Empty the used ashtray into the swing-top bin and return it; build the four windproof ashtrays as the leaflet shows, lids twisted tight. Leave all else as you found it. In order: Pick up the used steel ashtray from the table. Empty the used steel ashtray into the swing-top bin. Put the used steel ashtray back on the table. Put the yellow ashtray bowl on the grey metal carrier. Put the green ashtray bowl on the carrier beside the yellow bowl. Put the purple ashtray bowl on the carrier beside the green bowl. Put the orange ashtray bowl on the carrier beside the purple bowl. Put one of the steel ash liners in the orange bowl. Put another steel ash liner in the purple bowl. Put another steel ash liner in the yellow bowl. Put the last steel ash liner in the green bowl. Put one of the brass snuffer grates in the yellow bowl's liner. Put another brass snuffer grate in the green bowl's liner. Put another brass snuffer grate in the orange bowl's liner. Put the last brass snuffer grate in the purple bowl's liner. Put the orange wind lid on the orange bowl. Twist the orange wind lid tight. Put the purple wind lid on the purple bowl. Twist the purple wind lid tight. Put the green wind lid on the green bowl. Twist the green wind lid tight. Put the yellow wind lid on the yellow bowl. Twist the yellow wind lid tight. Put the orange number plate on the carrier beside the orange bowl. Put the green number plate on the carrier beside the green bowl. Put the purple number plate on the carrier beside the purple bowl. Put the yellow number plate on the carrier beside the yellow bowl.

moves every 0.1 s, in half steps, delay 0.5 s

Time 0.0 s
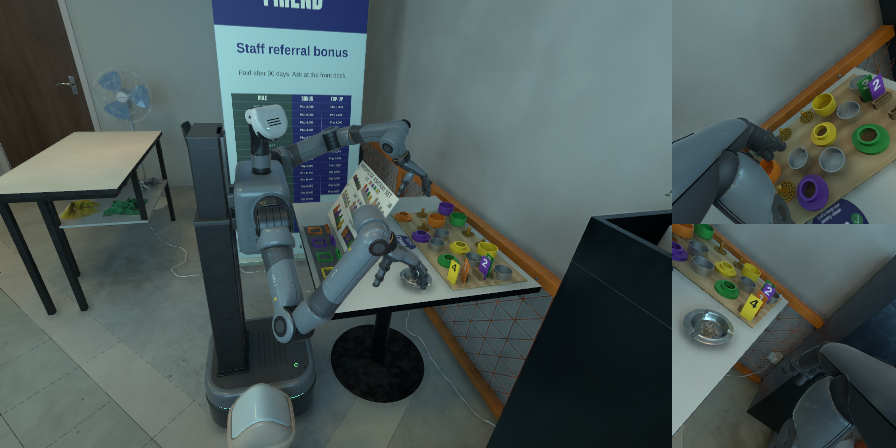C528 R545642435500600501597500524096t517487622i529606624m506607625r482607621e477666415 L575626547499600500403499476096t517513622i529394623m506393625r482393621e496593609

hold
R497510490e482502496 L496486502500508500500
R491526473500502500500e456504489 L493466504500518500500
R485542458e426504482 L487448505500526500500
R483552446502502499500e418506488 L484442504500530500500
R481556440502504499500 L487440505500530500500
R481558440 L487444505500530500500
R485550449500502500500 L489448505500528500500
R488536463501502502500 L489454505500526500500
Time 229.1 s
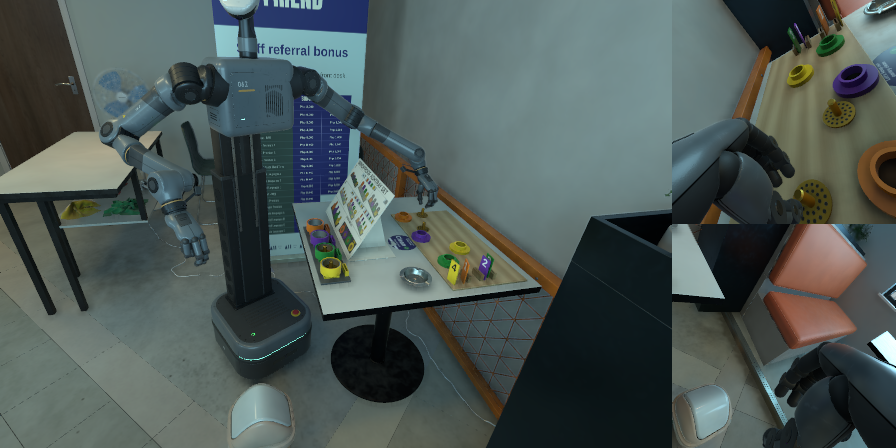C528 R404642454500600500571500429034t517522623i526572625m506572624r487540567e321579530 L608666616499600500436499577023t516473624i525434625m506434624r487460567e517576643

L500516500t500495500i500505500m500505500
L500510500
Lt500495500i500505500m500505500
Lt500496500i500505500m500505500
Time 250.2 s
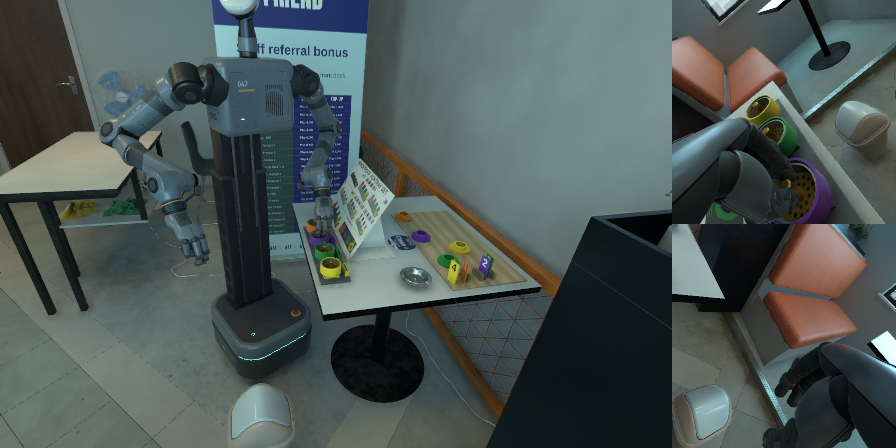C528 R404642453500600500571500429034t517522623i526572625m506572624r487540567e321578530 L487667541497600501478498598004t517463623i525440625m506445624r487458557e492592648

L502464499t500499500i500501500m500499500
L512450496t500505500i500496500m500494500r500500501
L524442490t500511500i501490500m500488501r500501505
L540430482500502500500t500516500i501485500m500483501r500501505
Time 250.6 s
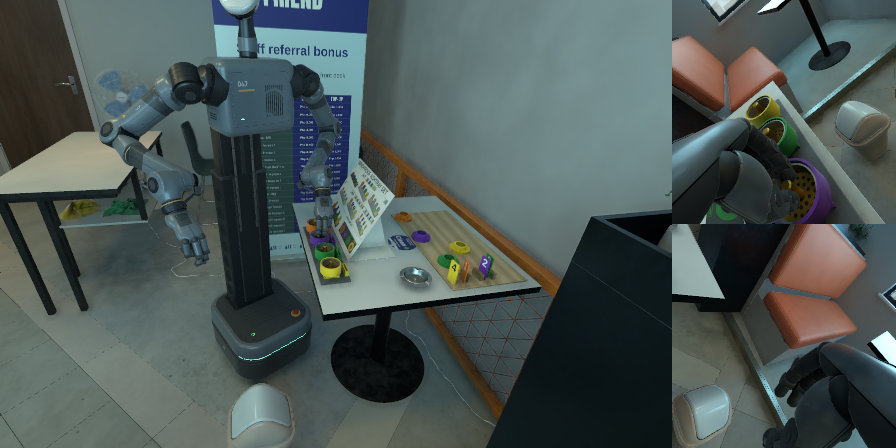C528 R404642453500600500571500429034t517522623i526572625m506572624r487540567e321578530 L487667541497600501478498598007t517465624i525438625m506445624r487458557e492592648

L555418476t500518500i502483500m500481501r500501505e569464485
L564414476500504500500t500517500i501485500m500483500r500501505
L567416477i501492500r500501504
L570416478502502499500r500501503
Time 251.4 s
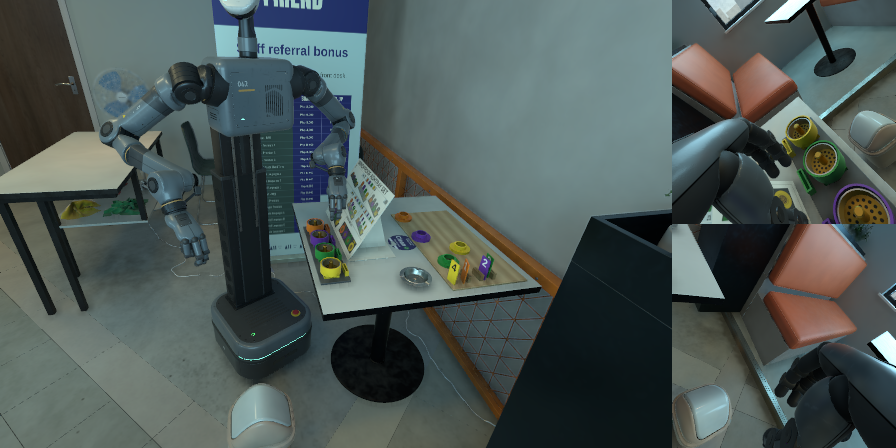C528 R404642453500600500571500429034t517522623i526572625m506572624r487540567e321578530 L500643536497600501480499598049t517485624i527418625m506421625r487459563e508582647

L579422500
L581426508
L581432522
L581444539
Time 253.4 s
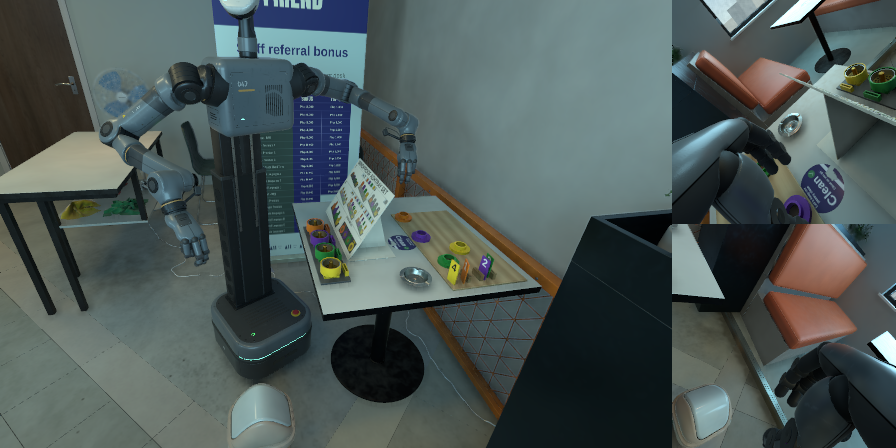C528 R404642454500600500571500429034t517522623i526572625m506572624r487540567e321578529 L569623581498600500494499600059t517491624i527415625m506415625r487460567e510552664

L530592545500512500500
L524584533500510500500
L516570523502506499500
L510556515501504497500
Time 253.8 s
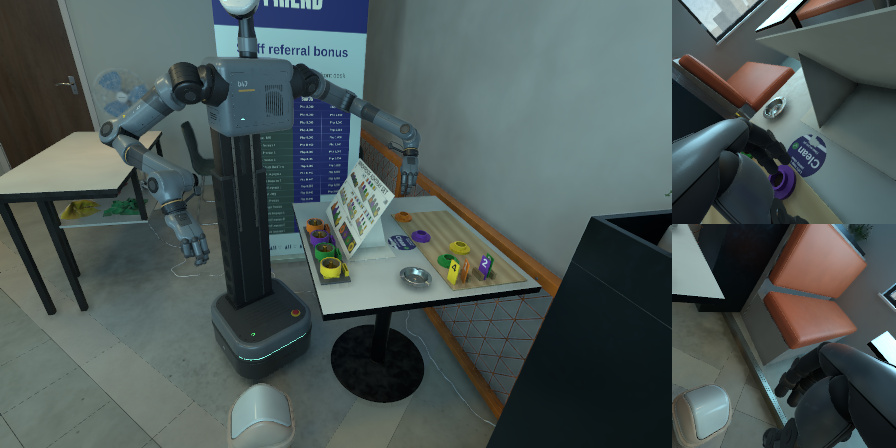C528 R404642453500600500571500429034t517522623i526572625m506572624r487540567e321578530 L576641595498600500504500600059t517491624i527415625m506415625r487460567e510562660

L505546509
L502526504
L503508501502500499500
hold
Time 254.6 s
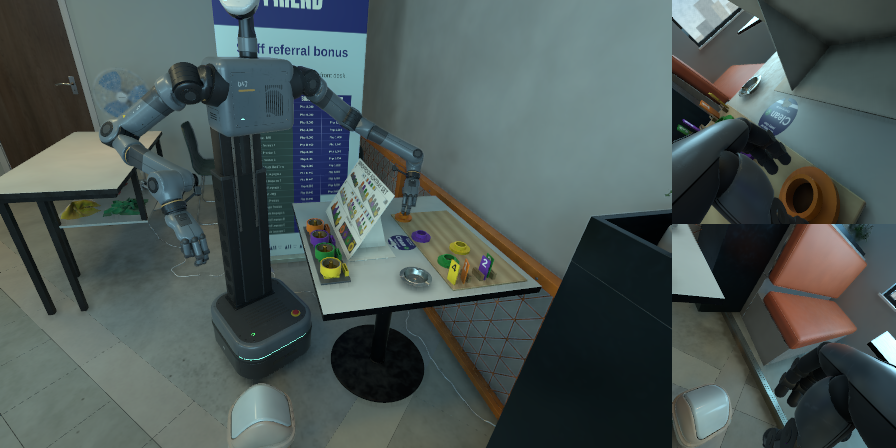C528 R404642454500600500571500429034t517522623i526572625m506572624r487540567e321578530 L583668605499600500513500599059t517491624i527415625m506415625r487460567e515578643

L502524499t500497500i500501500m500503500
L502516499t500495500i500503500m500505500
L498510501m500505500
Lt500496500i500503500m500505500
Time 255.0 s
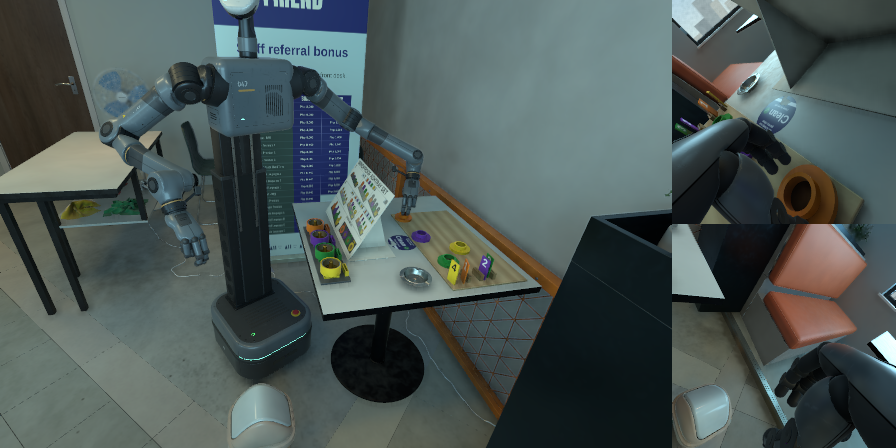C528 R404642454500600500571500429034t517522623i526572625m506572624r487540567e321578530 L583670605499600501513500599059t517491624i527415625m506415625r487460567e515579642

Lt500496500i500504500m500506500
Lt500496500i500505500m500506500
Lt500496500i500505500m500506500
Lt500496500i499506500m500506500
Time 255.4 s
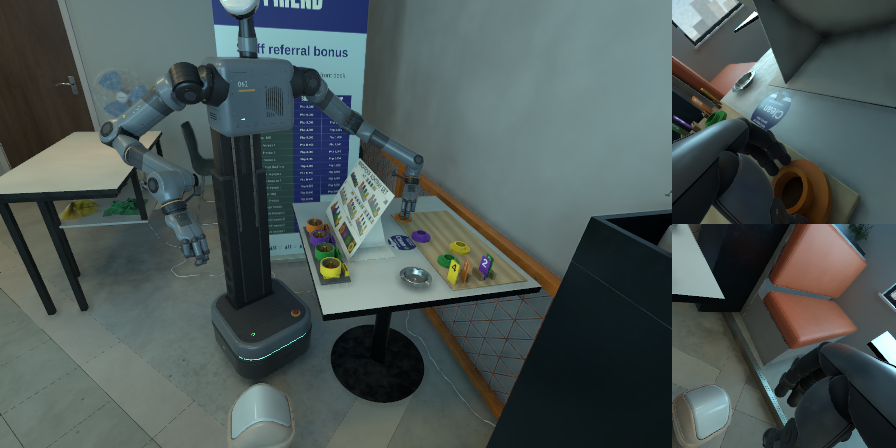C528 R404642453500600500571500429034t517522623i526572625m506572624r487540567e321578530 L583675605499600500514500599054t517488624i527417625m506419625r487460567e516581638

Lt500501500i499506500m500500499
L500500500i500504499
Lt500494499m500504499
L500498500t501486498i500504499m500507499r500500497
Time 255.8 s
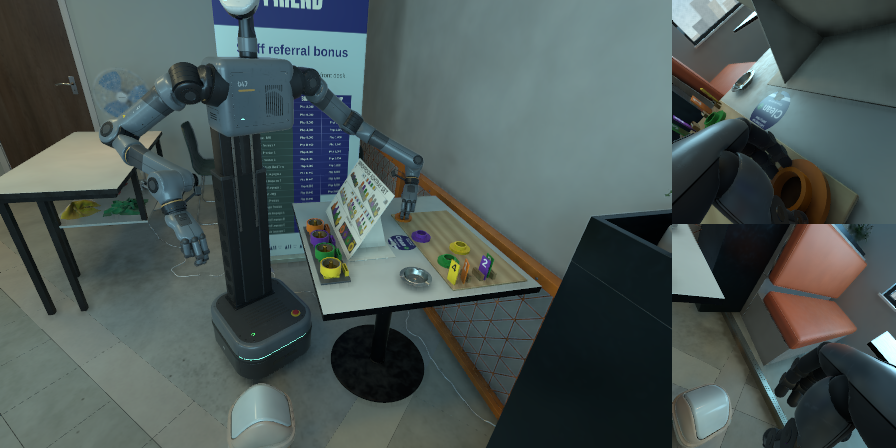C528 R404642454500600500571500429034t517522623i526572625m506572624r487540567e321578530 L583675605499600501514500599044t517484624i526422625m506425625r487460567e516581638

L500488500t501482497i500506499m500509498
L501476497i499507499r500500497
L503462480500498500500i499508499r500500497e499480525
L504452460r500500497
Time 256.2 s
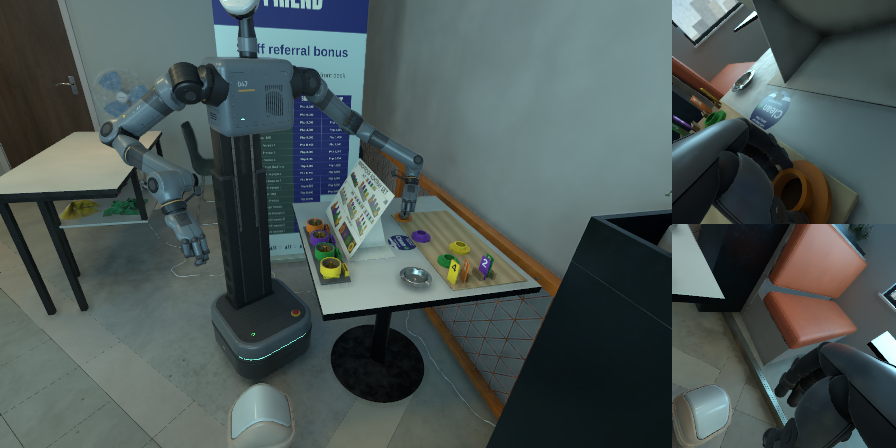C528 R404642453500600500571500429034t517522623i526572625m506572624r487540567e321578529 L583675605499600501514500599043t517486624i526426625m506426624r487460567e516581638

L507446436500498500500r500500497
L509444417
L510442405t502485498r500500497
L507444404500498500500
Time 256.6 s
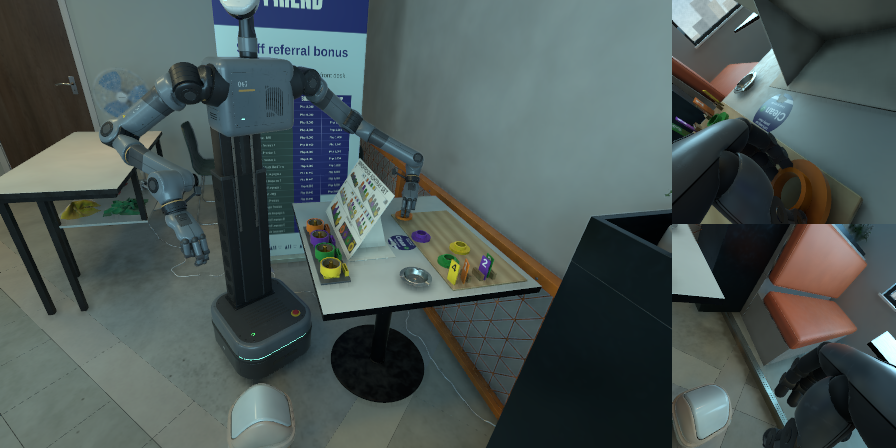C528 R404642453500600500571500429034t517522623i526572625m506572624r487540567e321578529 L583672605499600501514499599040t516483623i526426625m506427625r487460564e516580640

L504446403
L504448402r500499499
L501450401
L498452400
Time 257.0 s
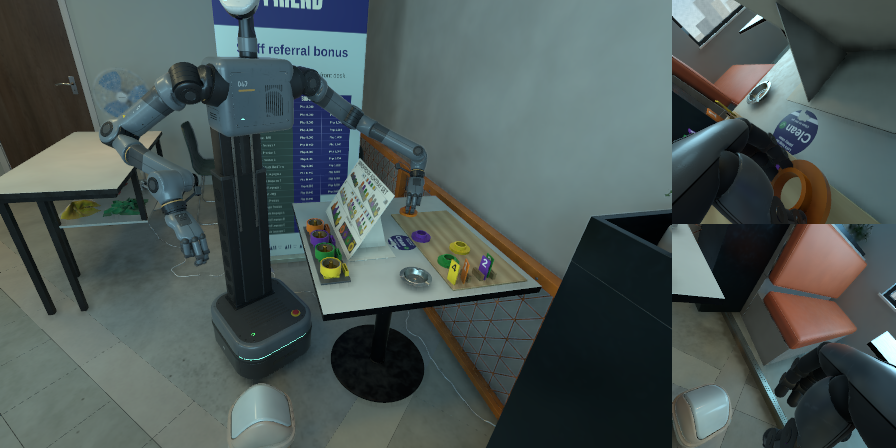C528 R404642454500600500571500429034t517522623i526572625m506572624r487540567e321578529 L585660589499600501513499599040t516483623i526426625m506427625r487460560e517576643

L495452402m500508498r500499499
L492454401
L489454400e523494452
L486456399497502499500e523494448
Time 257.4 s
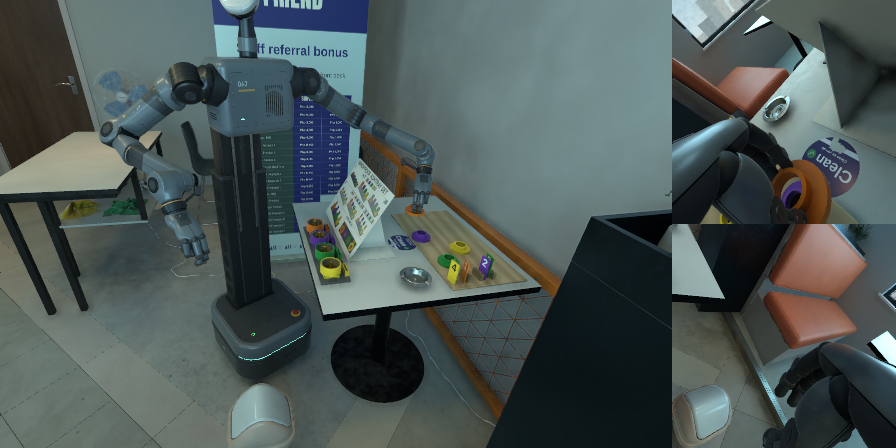C528 R404642454500600500571500429034t517522623i526572625m506572624r487540567e321578529 L586650571499600501512499599040t517483623i526426625m506428625r487460558e521575638

L480458400
L477460402500502500500
L470460403500504500500
L464460404500504500500
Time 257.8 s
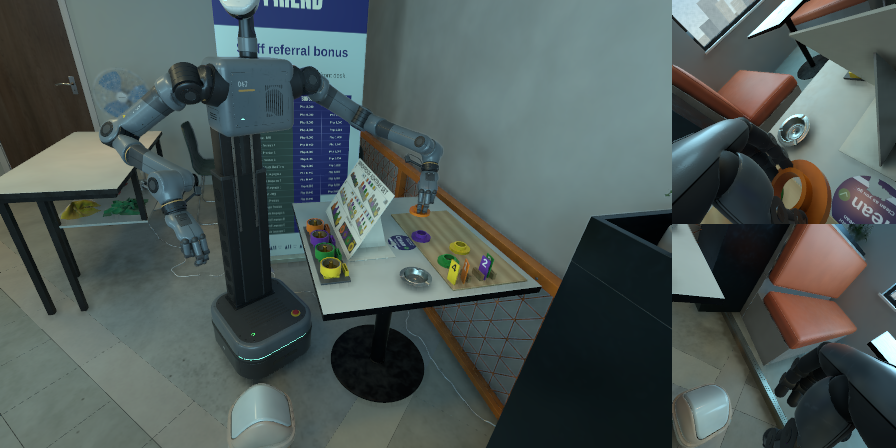C528 R404642453500600500571500429034t517522623i526572625m506572624r487540567e321578530 L585640549499600501512499599040t517483624i526426625m506428625r487458557e526574629

L454464407498506501500
L444468412498506501500
L430474421500508500500
L419480434499508498500
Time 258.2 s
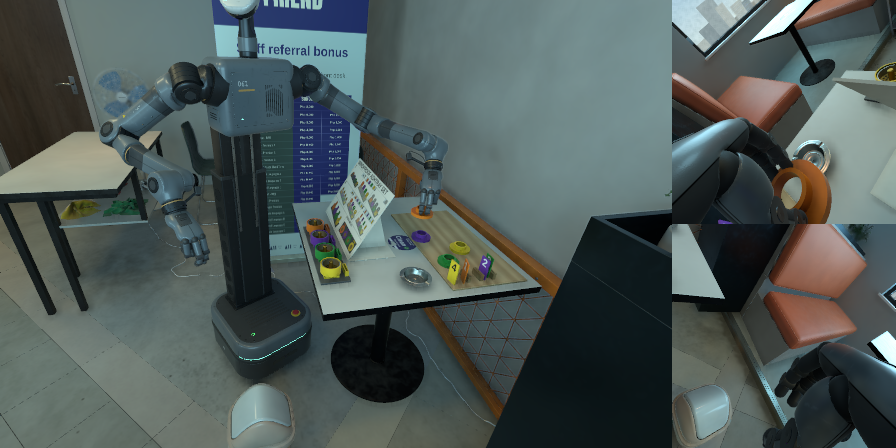C528 R404642454500600500571500429034t517522623i526572625m506572624r487540567e321578530 L580629524499600501514499599040t517483624i526426625m506428625r487458557e530574617

L406490456499508498500
L395500480500510500500
L394508505498510501500
L396516524498508501500
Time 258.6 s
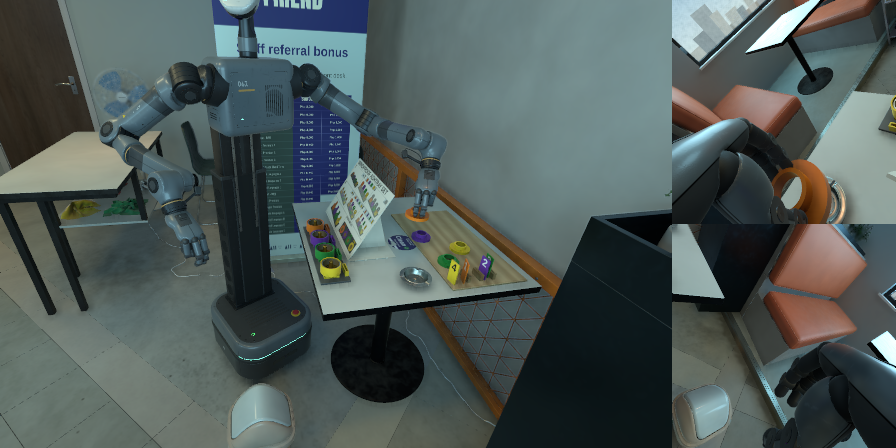C528 R404642453500600500571500429034t517522623i526572625m506572624r487540567e321578530 L569622504498600501518500598040t517483624i526426625m506428625r487458557e532574604

L402522541
L407526552501504502500
L412528561501504502500
L417530565500504500500
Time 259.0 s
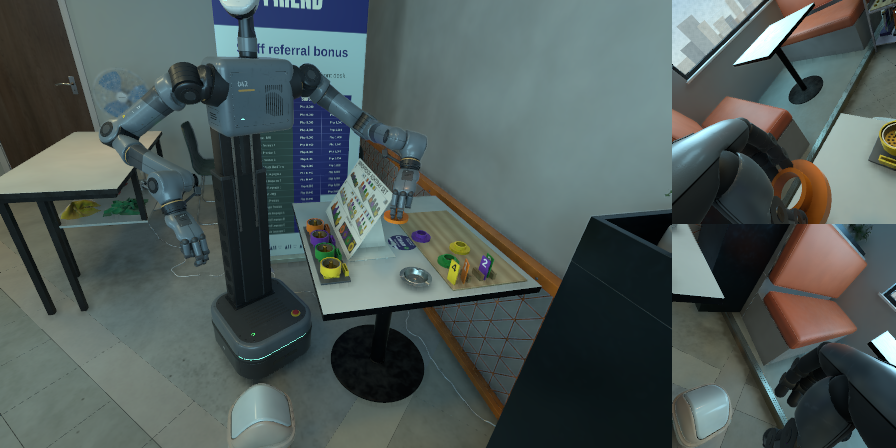C528 R404642453500600500571500429034t517522623i526572625m506572624r487540567e321578530 L548621496499600501525499597040t517483624i526426625m506428625r487458557e530577602

L421532570
L426534574501502502500
L429536577
L432538578
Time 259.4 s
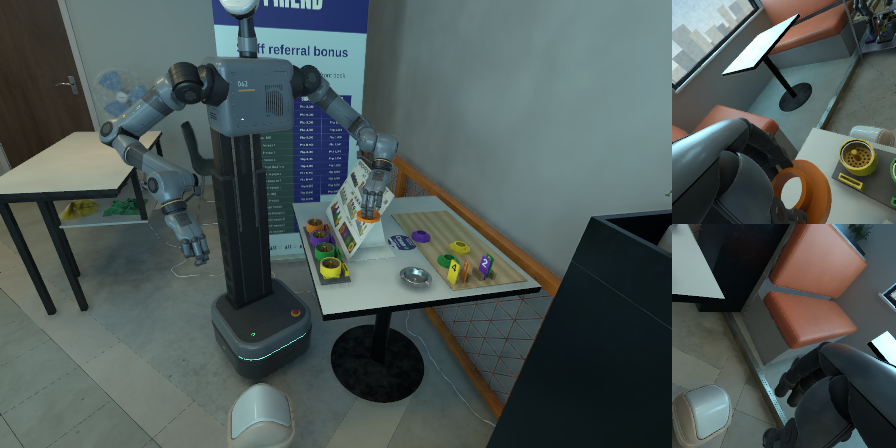C528 R404642453500600500571500429034t517522623i526572625m506572624r487540567e321578529 L527625506499600500528500596040t517483624i526426625m506428625r487458557e525582614

L435538580
L438540581
L441544582500498500500
L444546583
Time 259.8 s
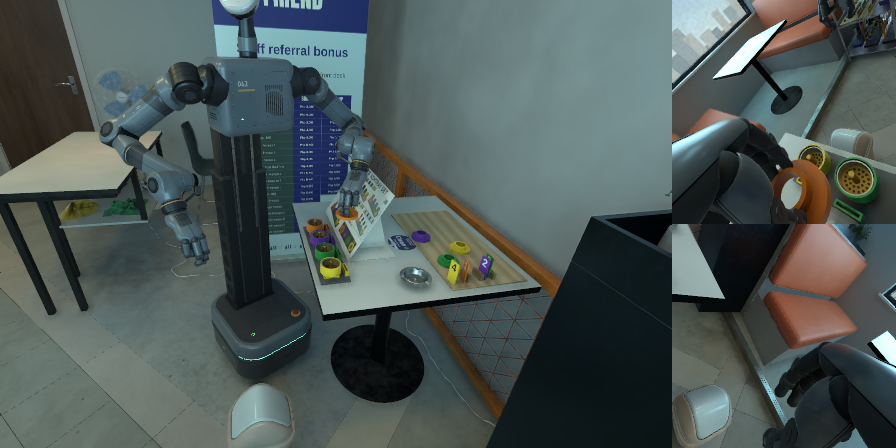C528 R404642453500600500571500429034t517522623i526572625m506572624r487540567e321578529 L510632522499600500530500595040t517483624i526426625m506428625r487458557e518584630

L446550584502498499500
L452554578502498499500
L461554565500498500500
L470554551501498502500
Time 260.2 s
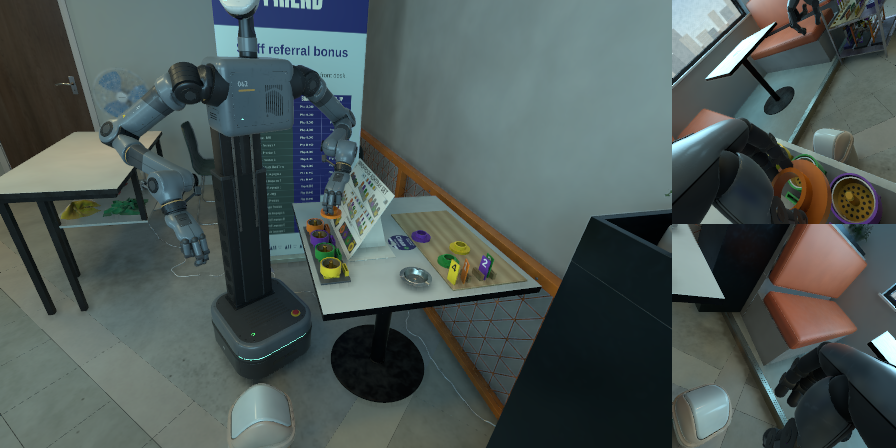C528 R404642453500600500571500429034t517522623i526572625m506572624r487540567e321578529 L496641539499600500530500595040t517483624i526426625m506428625r487458557e508581647

L482550534
L490544521
L496526509
hold
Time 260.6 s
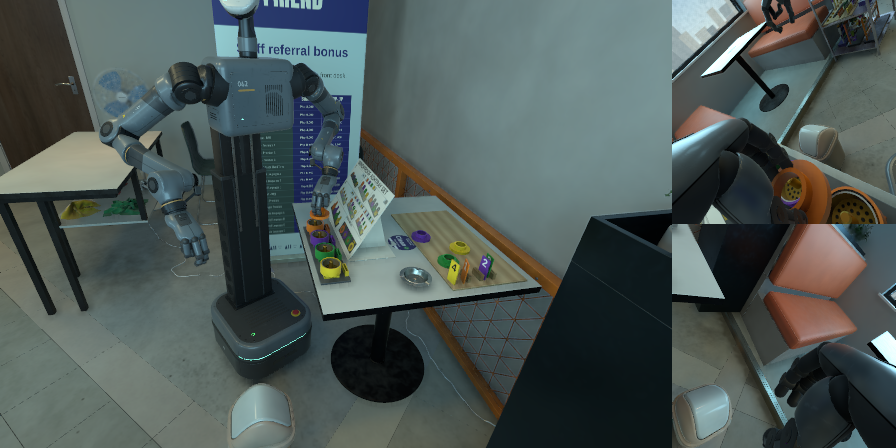C528 R404642454500600500571500429034t517522623i526572625m506572624r487540567e321578529 L485651557499600500528500596040t517483624i526426625m506428625r487458557e496576662

hold
Lt501484498m500509497r500499500
hold
L501500502502500499500
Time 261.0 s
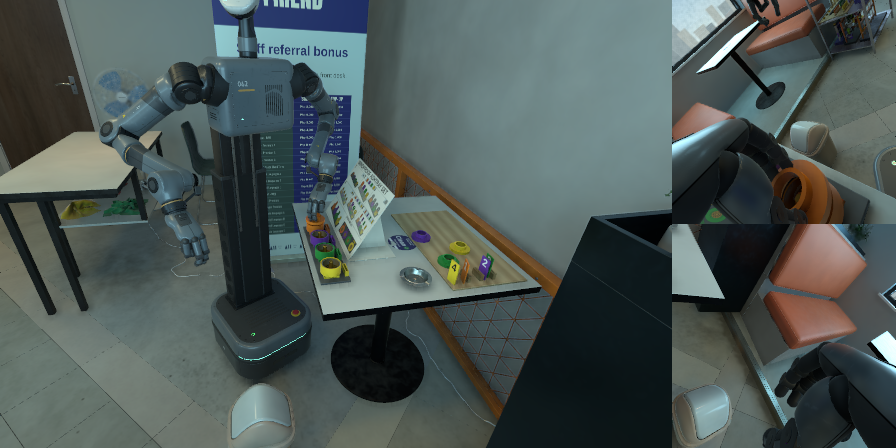C528 R404642454500600500571500429034t517522623i526572625m506572624r487540567e321578529 L482661563498600501527500596040t517483624i526426625m506428625r487458557e490575665

L502502504
L500504504
L499506503
L500508500
L500508500
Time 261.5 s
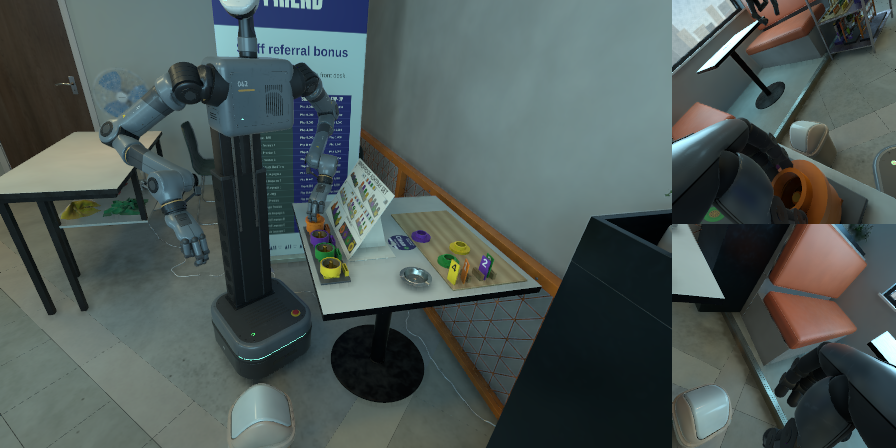C528 R404642453500600500571500429034t517522623i526572625m506572624r487540567e321578530 L481662563498600501527500596040t517483624i526426625m506428624r486458557e489575665

L500504500
hold
hold
L498500496499540498500t501481497i500508499m500510497
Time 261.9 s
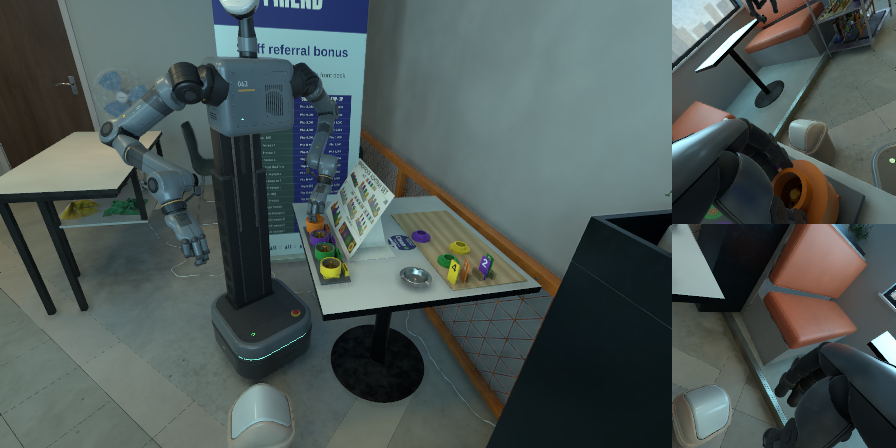C528 R404642453500600500571500429034t517522623i526572625m506572624r487540567e321578530 L481663564499600502527499596040t517484624i526426625m506428624r486457557e489575665

L498502496499582498500t502475495i499511498m500513496e647464436
L506504499500600500500t502475494e645464414
L504502498501604502500
L502502499501604502500e580498407
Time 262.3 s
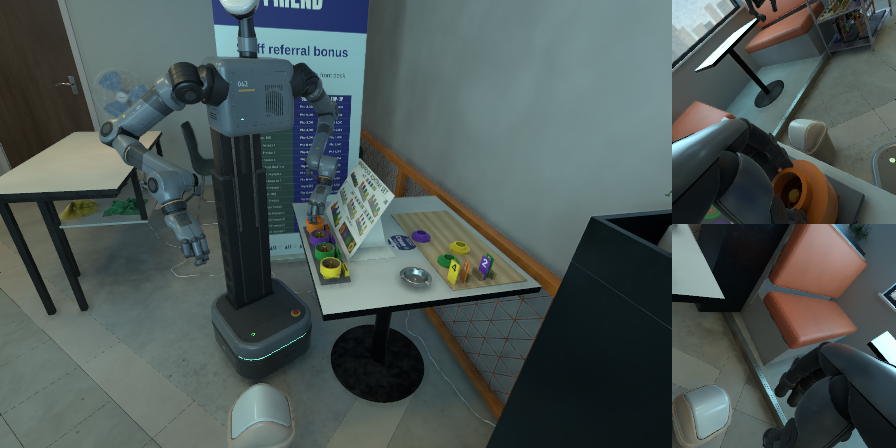C528 R404642453500600500571500429034t517522623i526572625m506572624r487540567e321578530 L481664564499600501527499596040t517484624i526426625m506428624r486457557e489576665

L499502498501604502500t500475494i499512497
L499500498501606502500
L499500498500606500500
L498502496500606500500
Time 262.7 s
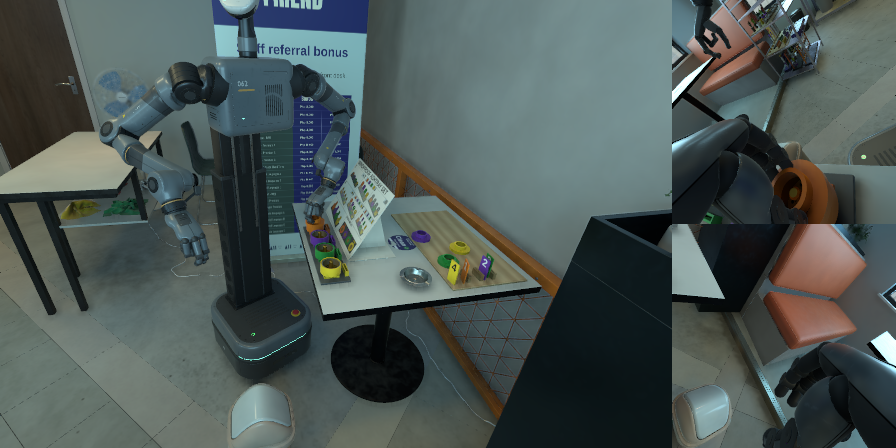C528 R404642454500600500571500429034t517522623i526572625m506572624r487540567e321578530 L481664564500600501569499573039t517483624i526427625m506429624r486457557e512570654

L498500496500606500500
L498500496500606500500
L498502496500604500500
L498502496500604500500e505508414
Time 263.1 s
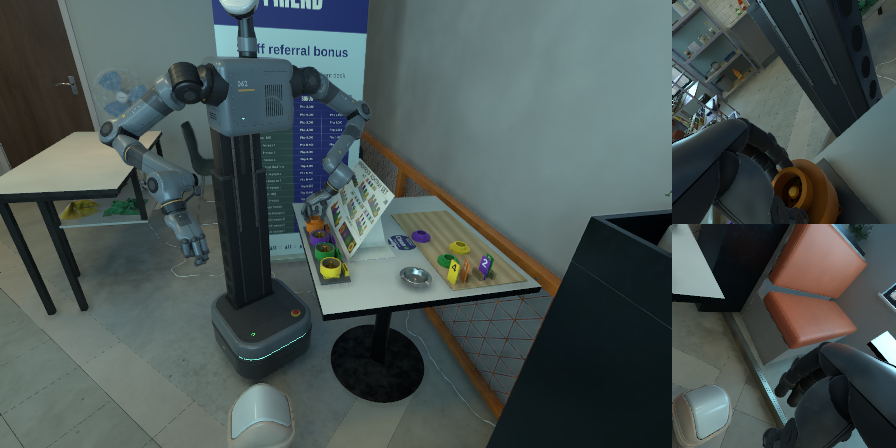C528 R404642454500600500571500429034t517522623i526572625m506572624r487540567e321578530 L481664564500600501600500504039t517483624i526426625m506429624r486457557e525572635

L498502496500600500500t500481496i499510498m500511496
L500500496500566500500t500493499i500504500m500504499
L497500495497526499500t500501500i500499500m500501500
L498502496497506499500t500502500m500499500
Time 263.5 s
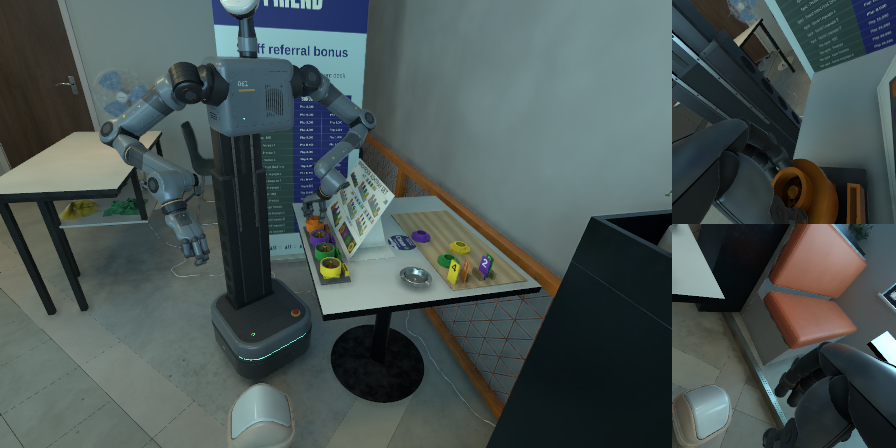C528 R404642454500600500571500429034t517522623i526572625m506572624r487540567e321578530 L481664564500600500574501433039t517483624i526426625m506428625r486457557e528578617

Lt499502500i500499500m500499500
Lt500502500i500499500m500498500
L498500496t500505500i500496500m500494500r500500501
Lt500506500i501492500m500489500r500501505
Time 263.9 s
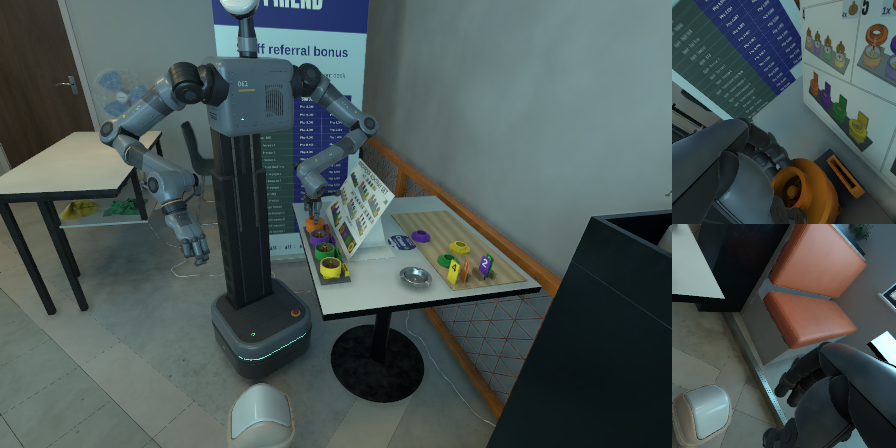C528 R404642453500600500571500429034t517522623i526572625m506572624r487540567e321578530 L481664564499600501517501402040t517483624i526425625m506428625r486457557e528579602

Lt499504500i501492500
Li500496500m500496500r500501505
L501500502500496500500i500501500r500501505
L500498500500462500500
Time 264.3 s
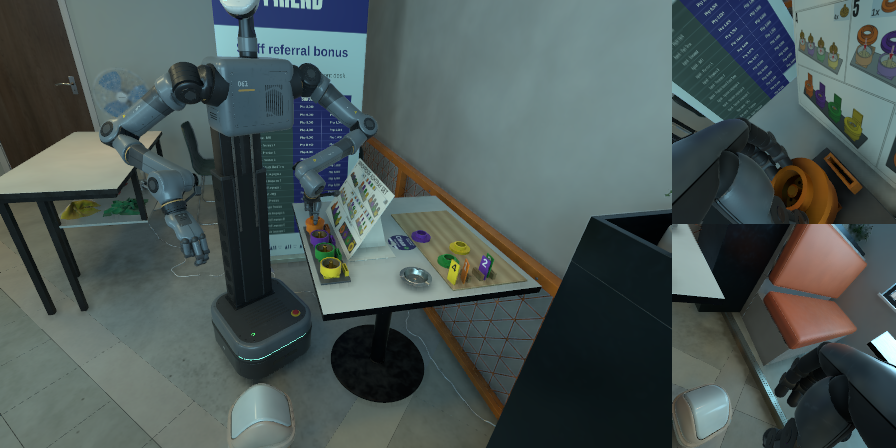C528 R404642454500600500571500429034t517522623i526572625m506572624r487540567e321578530 L481664564500600500515500401044t517485624i526423625m506426625r486457557e528579602

L500498500501422502500r500501503
L500498500501402502500r500501502
L503498501500400500500
L503498501500400500500
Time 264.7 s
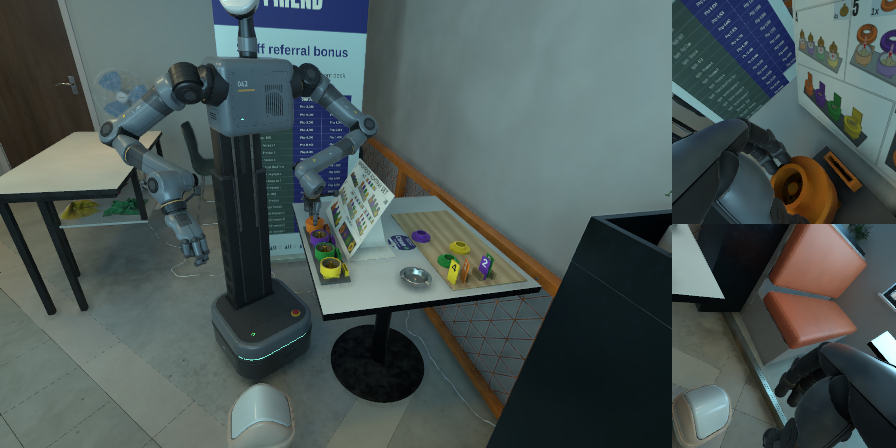C528 R404642453500600500571500429034t517522623i526572625m506572624r487540567e321578530 L481664563500600500515500401058t517490624i527415625m506416625r487458562e528579602

L503500501500398500500
L501500502498398501500
L501500502498398501500
L501500502500398500500
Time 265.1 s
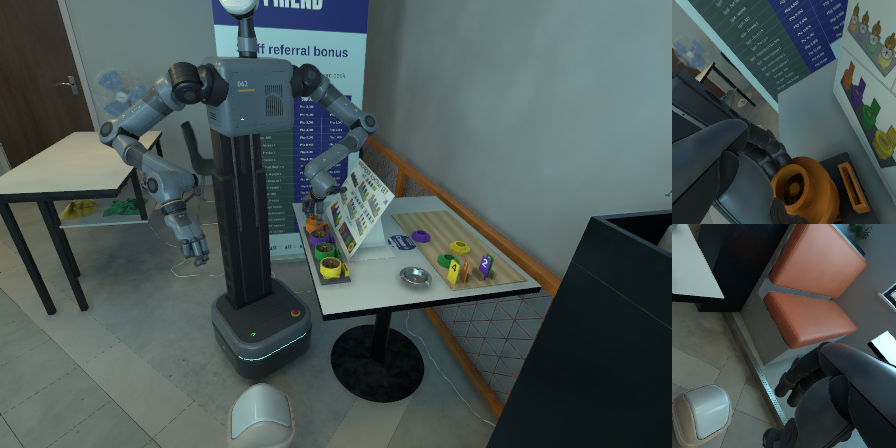C528 R404642453500600500571500429034t517522623i526572625m506572624r487540567e321578530 L481664563499600501559501419057t517490624i527417625m506416625r487460566e528578611

L501500502500398500500
L501500502498398501500
L499500503497400499500t500498500i500502500m500502500
L496500502497402499500t500495500i500505500m500505500e387524596
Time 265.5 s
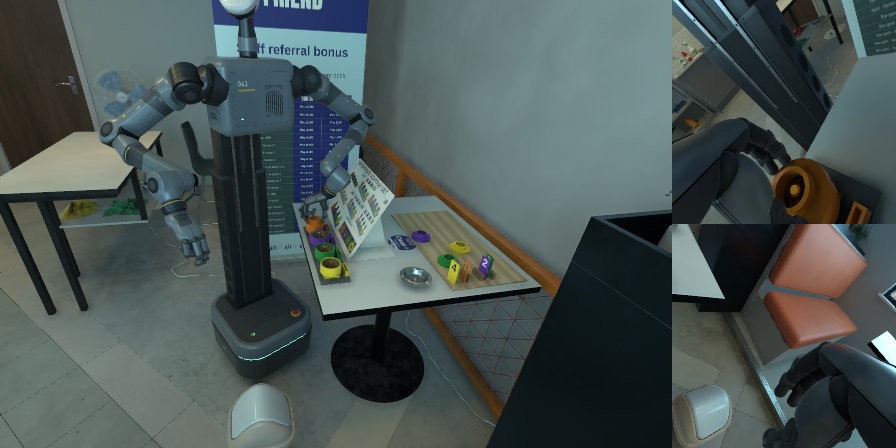C528 R404642453500600500571500429034t517522623i526572625m506572624r487540567e321578529 L481664563500600501598500482057t517490624i527417625m506416625r487460567e527573629

L496500500497404499500m500505500
L500500504499434498500t500495500i500505500m500505500
L503500505499472498500t500501500i500505500m500506500
Lt500502500i500505500m500506500
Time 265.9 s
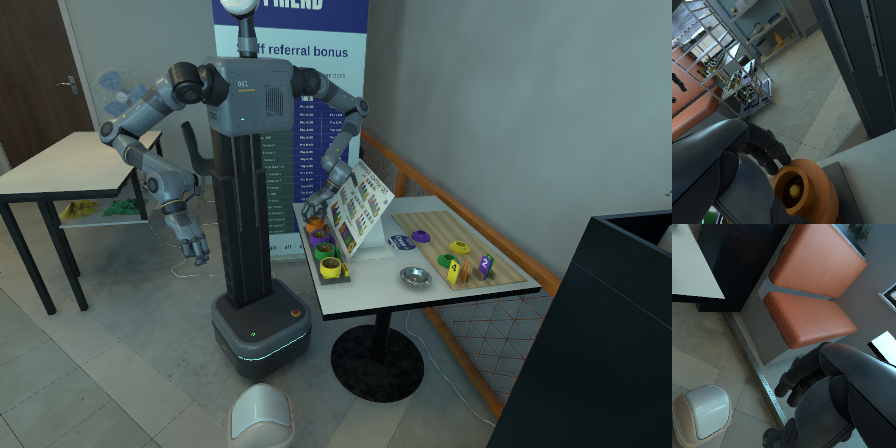C528 R404642453500600500571500429034t517522623i526572625m506572624r487540567e321578529 L482664564499600502583500555057t517490624i527417625m506416625r487460567e520568646

Li500502500m500506500
Li500499500m500506500
Lm500506500
Lt500495500i500503500m500502499
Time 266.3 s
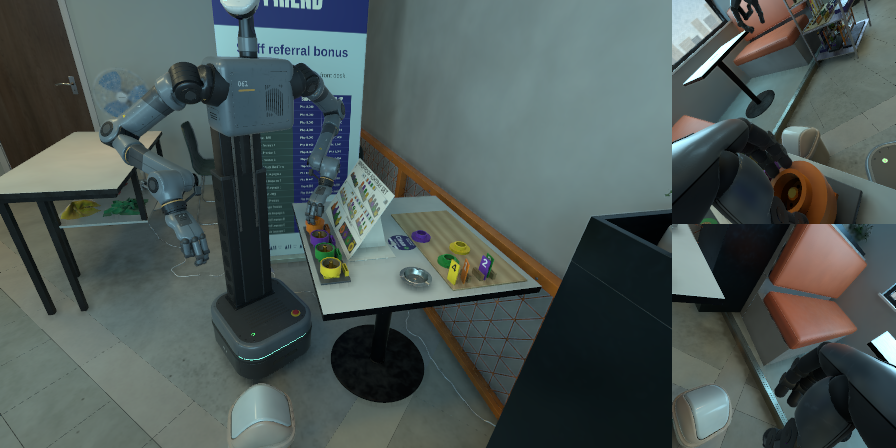C528 R404642454500600500571500429034t517522623i526572625m506572624r487540567e321578529 L481664564498600501537500593049t517486624i526421625m506421625r487460567e495574663

Lt501486499i499508499m500505498r500500498
Lt502478496i499512498m500509496r500500497
L500502500500504500500t502476495i499512497m500512495
L496506497500536500500t502479496i499511498m500511496r500500497
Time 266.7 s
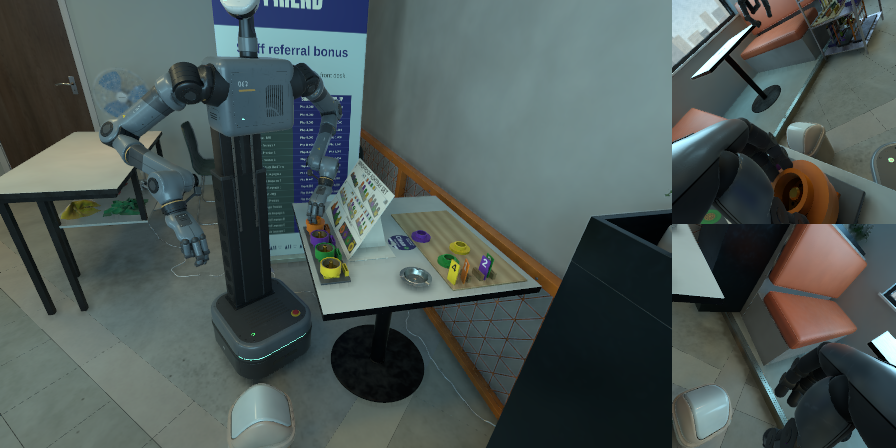C528 R404642453500600500571500429034t517522623i526572625m506572624r487540567e321578529 L482664564499600500532500595045t517487624i526425625m506427625r487460567e493574664

L496512497500574500500r500500497
L502516499501594502500t502476495i499511497m500511496
L503514501501600502500t503471494i499512497m500512496r500500497
L503512501501602502500t503467492i499514497m500513496
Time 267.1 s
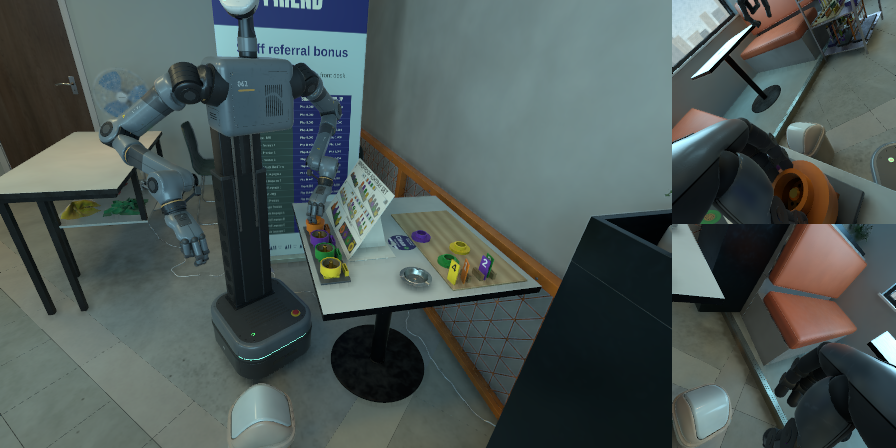C528 R404642453500600500571500429034t517522623i526572625m506572624r487540567e321578530 L482664564499600500532500595040t517484624i526427625m506429625r487460565e493574664

L500510500501604502500r500500497
L500510500499604503500m500513495r500499498
L499512498499602503500r500499498
L499512498499602503500
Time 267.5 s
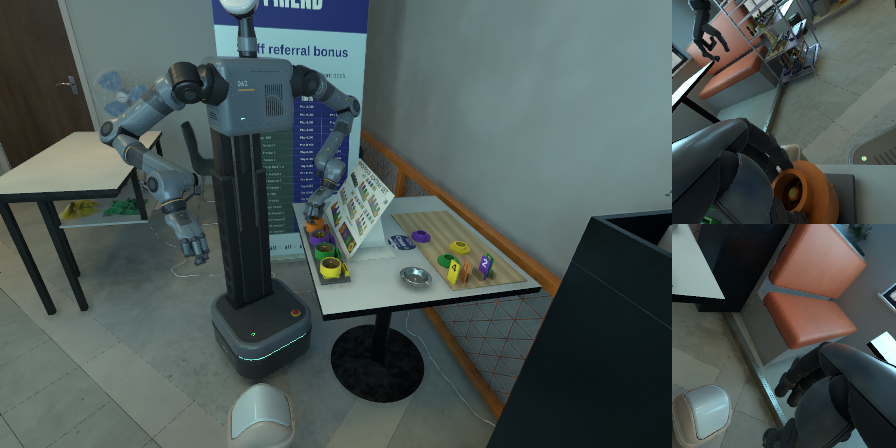C528 R404642454500600500571500429034t517522623i526572625m506572624r487540567e321578530 L481665563500600500563500578039t516485623i526428624m506431624r487460562e517567650

L498510496501602502500
L498510496501594502500r500499499
L498510496500568500500
L499510498500548500500
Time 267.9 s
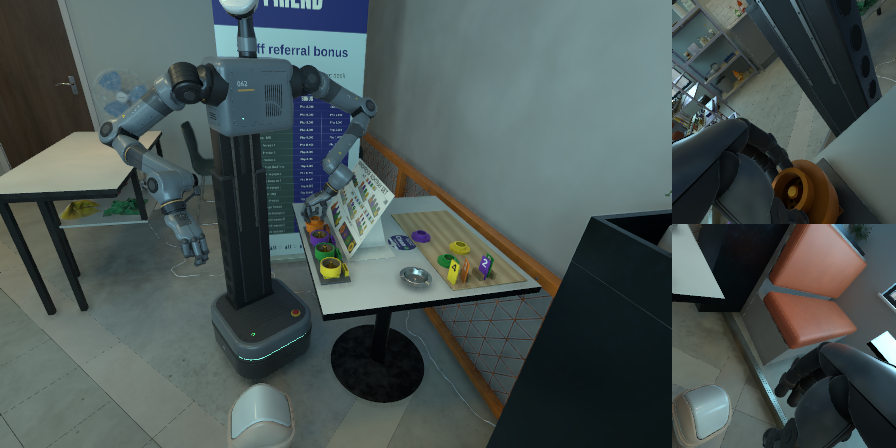C528 R404642454500600500571500429034t517522623i526572625m506572624r487540567e321578530 L481665564499600500600501504039t518484623i526428624m506430624r487460558e530567630

L499510498498540501500
L499512498499534503500
L501512497501526502500
L499510498500520500500t495470492i499517496r500499500
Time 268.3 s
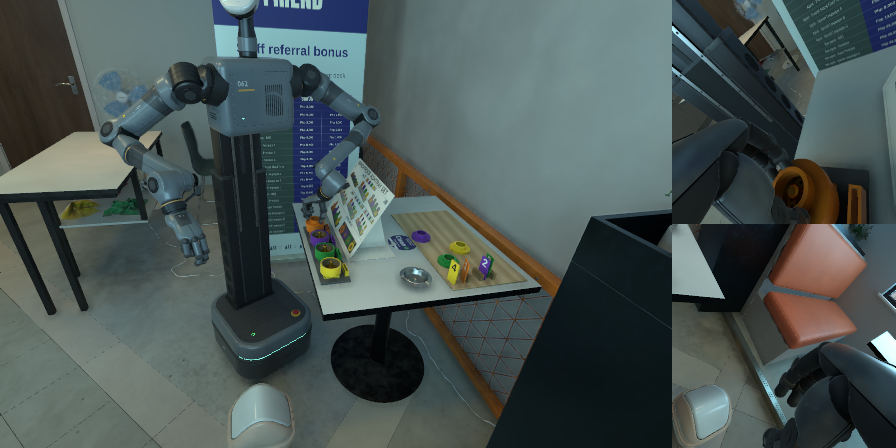C528 R404642454500600500571500429034t517522623i526572625m506572624r487540567e321578530 L481665564499600501582502443038t520484623i526427625m506430624r487459557e531573613

L500510500498516501500
L502512499498516501500
L501512497500516500500t493471492
L501512497500516500500
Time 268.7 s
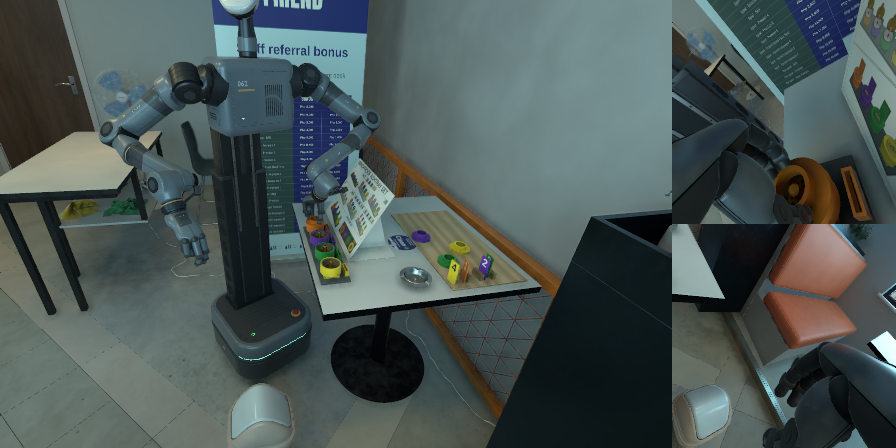C528 R404642454500600500571500429034t517522623i526572625m506572624r487540567e321578530 L481665564499600501557502418038t524483623i526426625m506431624r487458557e531575606

L502510499498516501500
L502500499500498500500 B500500500
Lt491471493
hold
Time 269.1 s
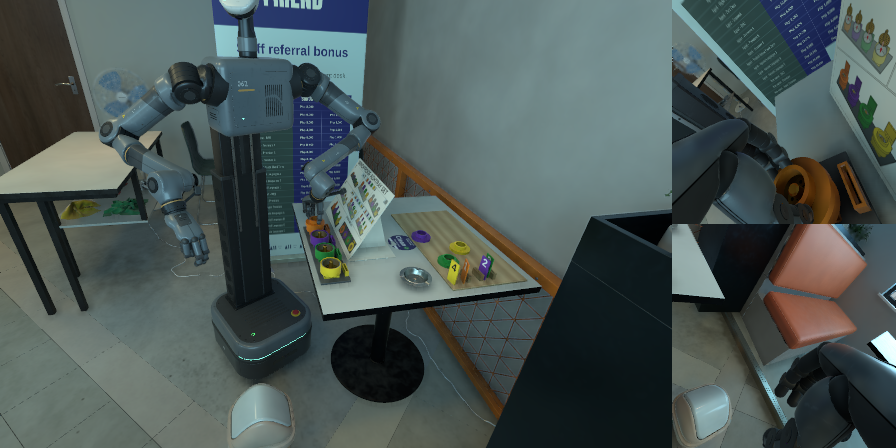C528 R404642454500600500571500429034t517522623i526572625m506572624r487540567e321578529 L481665564499600501547502412038t524482623i526426625m506431624r486457557e531575604

hold
hold
Lt496477495i499514497m500511496
Lt497491499i500505499m500504499
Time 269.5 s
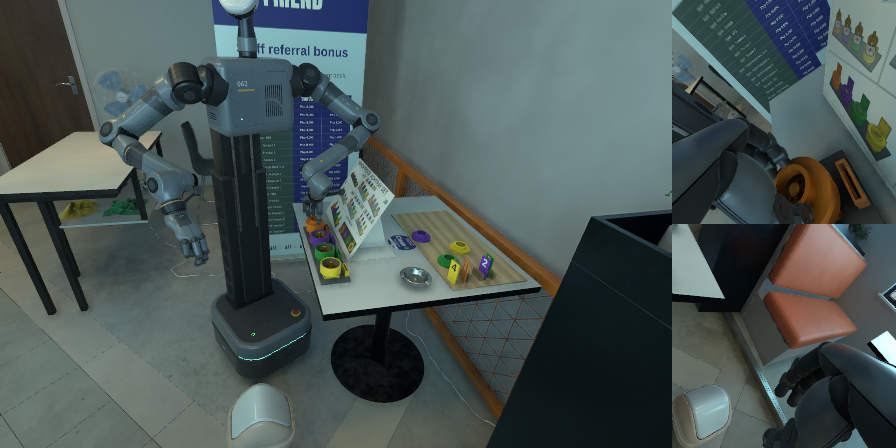C528 R404642453500600500571500429034t517522623i526572625m506572624r487540567e321578530 L480665564499600502543502410038t524482623i526425625m506430624r486457557e531575603

L499500498t500501500i500499500m500499500
Li500499500
L502500499t499502500i500499500m500498500
Lt499502500i500498500m500498500
